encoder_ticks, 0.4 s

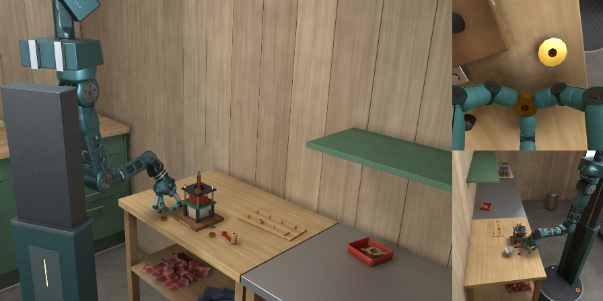R joints 15 3 93 -35 -77 -116, 405 -152 862, 0 0 -100, -23 97 0, 21, tips 0 -21 136, 14 8 136, -16 9 136. Torso joints 802. Base. Camera -1236 -938 1766, 90 28 -33, 31 -95 2
2221,2086,3108,1646,1169,723,21,0,-21,136,14,8,136,-16,9,136,802,0,0,2048

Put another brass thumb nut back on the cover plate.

2226,2105,3281,1628,965,676,6,0,-14,132,5,3,129,-6,4,130,802,0,0,2048
